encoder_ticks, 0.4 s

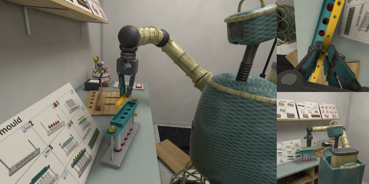R joints 126 14 87 105 125 87 -7, 520 169 239, 1 -1 -100, 99 11 1, 16. Torso joints 407. Base. Camera 282 745 474, 28 -89 -35, -94 -33 8
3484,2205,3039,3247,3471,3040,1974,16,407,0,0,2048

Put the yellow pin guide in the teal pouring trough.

3478,2169,3029,3255,3464,3002,2025,9,407,0,0,2048
